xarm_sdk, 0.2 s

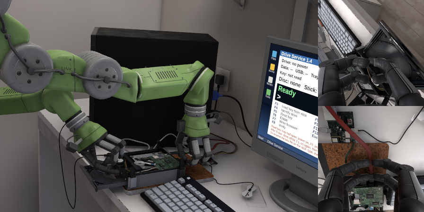R 651 -153 785, 5 -1 -100, -6 -100 0, 2, tips 19 -9 131, 18 9 131, -18 12 132, -18 -11 131. L 418 -126 788, 48 -47 -74, -40 63 -66, 0, tips 0 0 147, 18 -11 108, -18 -11 108, -18 11 108. Camera -30 -1055 1304, 50 81 -30, 86 -50 7
right.set_servo_cartesian([650.5, -153.2, 784.5, 179.8, -2.7, -3.4])
right.set_gripper_position(12)
right.move_thumb(18.6, -8.8, 130.9)
right.move_index(18.4, 9.1, 130.7)
right.move_middle(-18.4, 12.1, 131.9)
right.move_ring(-18.4, -11.3, 131.5)
left.set_servo_cartesian([418.0, -125.9, 788.2, -138.3, 6.7, -141.4])
left.set_gripper_position(0)
left.move_thumb(0.1, -0.4, 146.8)
left.move_index(18.4, -11.5, 108.2)
left.move_middle(-18.4, -10.7, 108.4)
left.move_ring(-18.4, 11.2, 108.4)

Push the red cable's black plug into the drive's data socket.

right.set_servo_cartesian([648.2, -151.7, 784.6, 179.7, -1.6, -3.9])
right.set_gripper_position(8)
right.move_thumb(18.6, -8.8, 129.9)
right.move_index(18.4, 8.9, 130.7)
right.move_middle(-18.4, -2.8, 123.0)
right.move_ring(-18.4, -0.2, 125.5)
left.set_servo_cartesian([418.0, -125.9, 788.3, -138.3, 6.7, -141.4])
left.move_thumb(0.0, -0.6, 146.7)
left.move_index(18.4, -11.8, 108.6)
left.move_middle(-18.4, -11.0, 109.0)
left.move_ring(-18.4, 10.9, 108.8)
